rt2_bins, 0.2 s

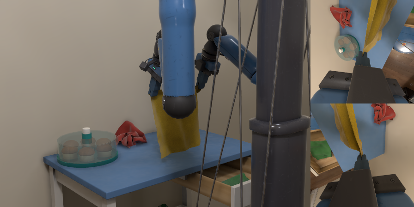R 407 -141 1101, 43 0 -90, 90 5 43, 2. L 393 95 1103, 44 0 -90, -90 -5 -44, 2. Base. Camera -984 1012 1401, 81 -55 -20, -56 -83 -3

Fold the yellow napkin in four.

0 128 132 128 107 127 129 240 128 128 128 128 128 128 247 128 128 128
